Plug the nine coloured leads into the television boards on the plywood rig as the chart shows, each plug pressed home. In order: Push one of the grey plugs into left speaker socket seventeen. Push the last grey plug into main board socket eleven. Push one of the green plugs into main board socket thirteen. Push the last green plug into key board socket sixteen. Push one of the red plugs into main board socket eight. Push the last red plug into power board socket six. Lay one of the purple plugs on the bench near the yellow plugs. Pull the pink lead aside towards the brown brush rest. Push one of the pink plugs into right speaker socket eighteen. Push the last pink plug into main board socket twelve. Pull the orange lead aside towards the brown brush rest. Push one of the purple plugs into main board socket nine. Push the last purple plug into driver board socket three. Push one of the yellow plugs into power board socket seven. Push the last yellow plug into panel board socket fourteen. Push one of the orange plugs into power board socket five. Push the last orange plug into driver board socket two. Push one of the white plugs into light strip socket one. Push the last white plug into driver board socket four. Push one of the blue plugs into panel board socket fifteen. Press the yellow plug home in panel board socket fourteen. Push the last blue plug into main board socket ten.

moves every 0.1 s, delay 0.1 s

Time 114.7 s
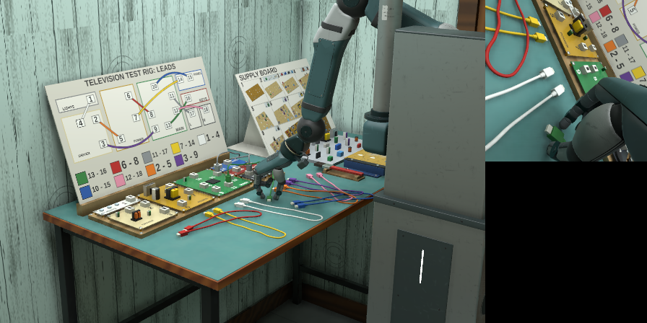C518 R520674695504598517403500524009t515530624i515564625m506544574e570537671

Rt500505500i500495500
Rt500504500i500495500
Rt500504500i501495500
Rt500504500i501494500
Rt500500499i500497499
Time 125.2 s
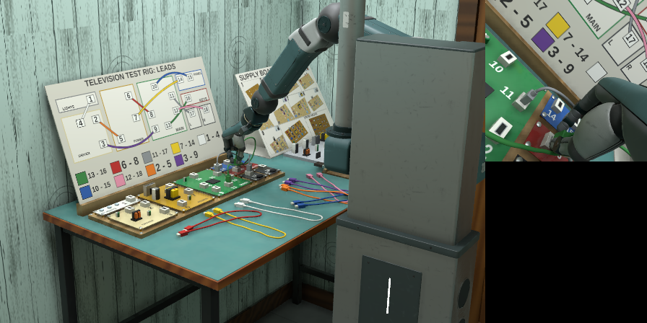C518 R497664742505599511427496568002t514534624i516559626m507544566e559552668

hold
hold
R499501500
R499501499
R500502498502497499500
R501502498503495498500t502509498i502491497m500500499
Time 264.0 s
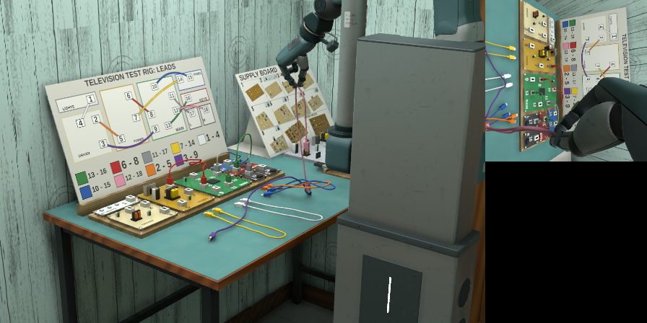C518 R537593687522587544403519511000t516539625i518553626m507545563e606494610

hold
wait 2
R500499500
R501502501
R506514508500503500500
R508520511500504500500
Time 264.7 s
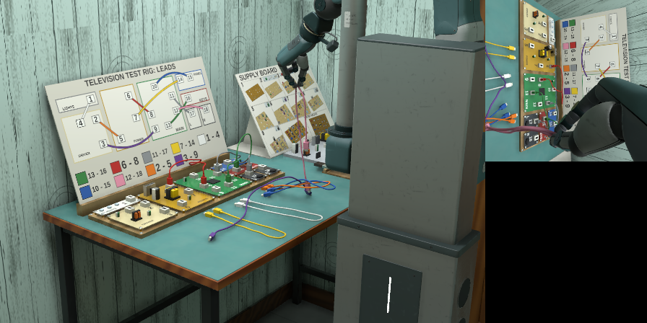C518 R537594688522587544403519512000t516539625i518553626m507545563e605494612

R495489494500498500500
R481458474500491500500
R483485474500492500500
R495530492500498500500
R512510521499506500500
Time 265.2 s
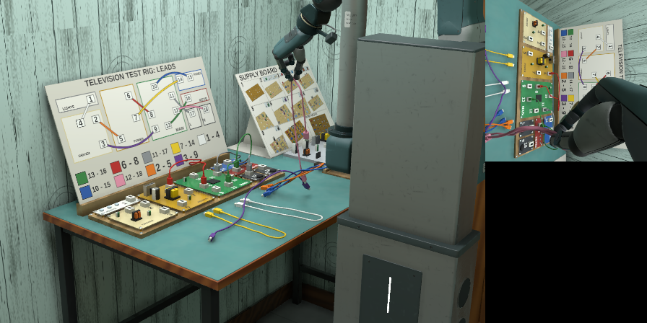C518 R534592682520587545402519506000t516539625i518553626m507545563e605494611

R526466537500512500500
R522483523
R506526502500501500500
R488508488500495499500
R483461481500493500500
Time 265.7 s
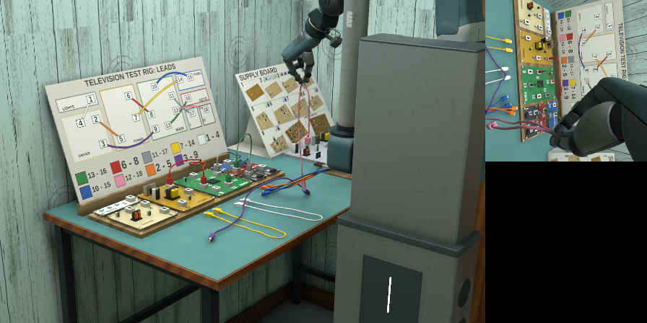C518 R538594690524587543403520514000t516539625i518553626m507545563e605494611

R494458484
R503490496500500500500
R501508506
R499506505
hold
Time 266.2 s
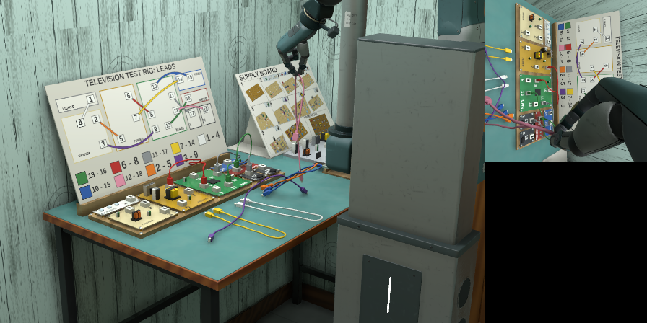C518 R536586688523587543403520511000t516539625i518553626m507545563e609493608

hold
hold
hold
hold
hold
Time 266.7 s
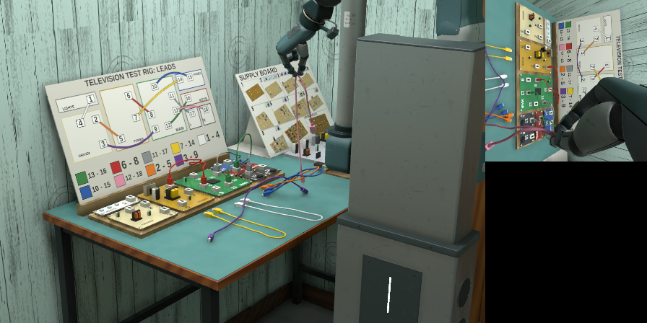C518 R537585687523587544403520511000t516539625i518553626m507545563e609493608

hold
hold
hold
hold
hold
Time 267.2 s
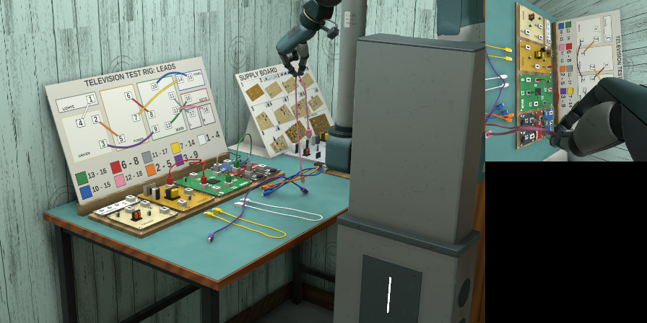C518 R537585687523587544403520511000t516539625i518553626m507545563e609493608

R501513506500502501500
R502527512500504501500
R503535516500505501500
R503535516500505501500
R504533516500505501500
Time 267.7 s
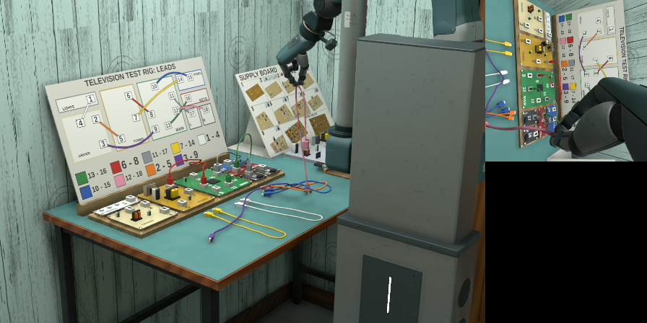C518 R538596692524588542403518516000t516539625i518553626m507545563e602494615

R504532518500506502500
R504530522500507502500
R506527527500507502500
R507524534500509502500
R509521539499510502500
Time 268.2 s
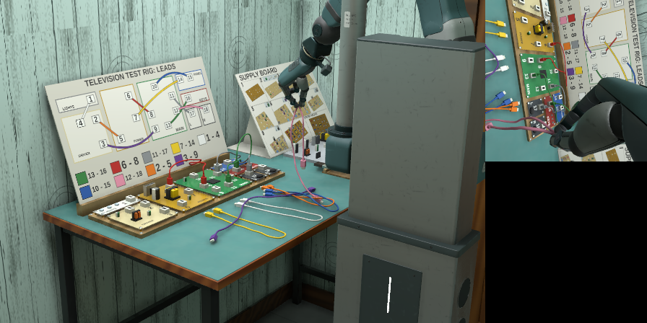C518 R540613705526589538406515529000t516539625i518553626m507545563e593499630

R510519542499510502500
R510518543499510502500
R510518542500510502500
R511519541500510502500
R511520537499510503500
